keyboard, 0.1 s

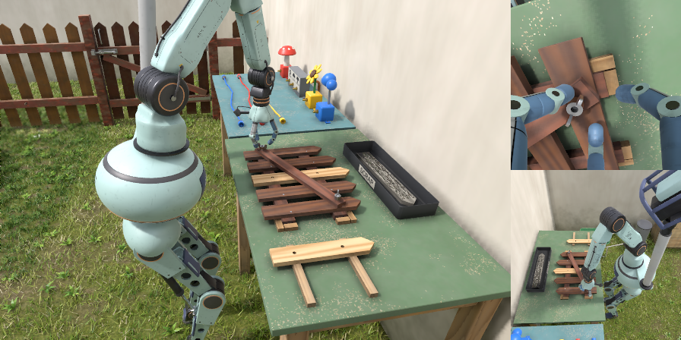R 22 599 1218, 0 100 0, 56 0 83, 50, tips 0 -34 147, 28 16 146, -28 16 146. Base. Camera 673, 0 51 86, 100 0 0

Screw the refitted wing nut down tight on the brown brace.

> d6 w6
